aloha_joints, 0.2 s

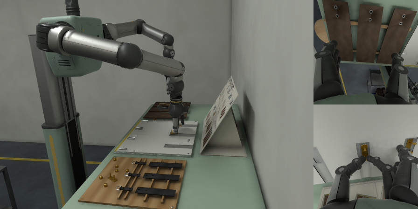R joints 77 11 -102 72 -69 -3 61, 538 -14 32, -5 10 -99, 1 100 9, 0, tips 0 -9 144, 23 79 144, 0 8 146, -23 84 143. L joints 112 67 -129 112 -70 2 -138, 444 399 145, -1 -1 -100, 1 -100 1, 126, tips 0 76 145, 23 -74 147, 0 -74 147, -23 -74 147. Torso joints 857. Base. Camera 718 -1165 505, -22 94 -28, 98 21 -6
[1.958, 1.174, -2.255, 1.947, -1.219, 0.027, -2.409, 1.00, 0.000, 0.076, 0.145, 0.023, -0.074, 0.147, 0.000, -0.074, 0.147, -0.023, -0.074, 0.147, 1.343, 0.195, -1.774, 1.261, -1.204, -0.052, 1.071, 0.00, 0.000, -0.009, 0.144, 0.023, 0.079, 0.144, 0.000, 0.008, 0.146, -0.023, 0.084, 0.143, 0.857, 0.000, 0.000, 0.000]

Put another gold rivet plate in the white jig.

[1.958, 1.175, -2.255, 1.947, -1.219, 0.027, -2.409, 1.00, 0.000, 0.076, 0.145, 0.023, -0.074, 0.147, 0.000, -0.074, 0.147, -0.023, -0.074, 0.147, 1.343, 0.201, -1.774, 1.267, -1.205, -0.054, 1.072, 0.00, 0.000, 0.002, 0.139, 0.023, 0.078, 0.145, 0.000, -0.011, 0.137, -0.023, 0.089, 0.140, 0.857, 0.000, 0.000, 0.000]
